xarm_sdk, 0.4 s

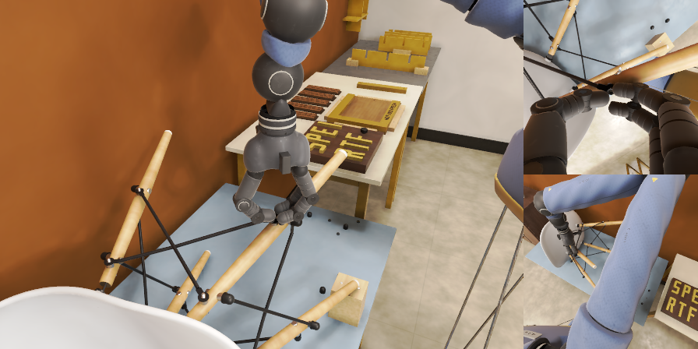R 625 -68 436, -1 1 -100, -98 -22 0, 1, tips 0 -13 158, 15 12 160, -15 8 159. Base. Camera 686 528 889, -5 -86 -51, -100 6 0
arm.set_servo_cartesian([624.9, -68.2, 436.1, 179.8, 0.4, -77.4])
arm.set_gripper_position(4)
arm.move_thumb(0.0, -13.4, 158.4)
arm.move_index(15.2, 11.8, 160.0)
arm.move_middle(-15.2, 7.7, 158.6)
base.move(0.0, 0.0, 0.0)

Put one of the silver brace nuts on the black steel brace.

arm.set_servo_cartesian([628.0, -68.0, 436.2, 179.6, 0.0, -96.6])
arm.set_gripper_position(0)
arm.move_thumb(0.0, -8.4, 156.4)
arm.move_index(15.2, 4.8, 157.0)
arm.move_middle(-15.2, 5.7, 157.6)
